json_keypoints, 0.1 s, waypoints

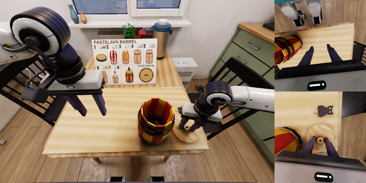R 349 -242 44, 0 0 -100, -23 -97 0, 44. L 337 154 216, 0 0 -100, -3 100 0, 60. Base. Head 0 49. Camera 148 0 539, 66 0 -75, 0 -100 0
{"right": {"points": [348.6, -241.9, 163.5, 356.0, -210.6, 43.5, 341.1, -273.3, 43.5]}, "left": {"points": [338.0, 154.6, 335.9, 336.2, 194.3, 215.8, 338.6, 114.4, 216.0]}, "base": [0.0, 0.0, 0.000], "head": [-0.002, 0.850]}

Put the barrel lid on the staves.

{"right": {"points": [349.0, -243.0, 163.5, 350.8, -232.2, 43.6, 346.3, -251.7, 43.5]}, "left": {"points": [337.1, 155.0, 335.8, 336.3, 194.3, 215.6, 338.6, 114.5, 216.0]}, "head": [-0.005, 0.850]}
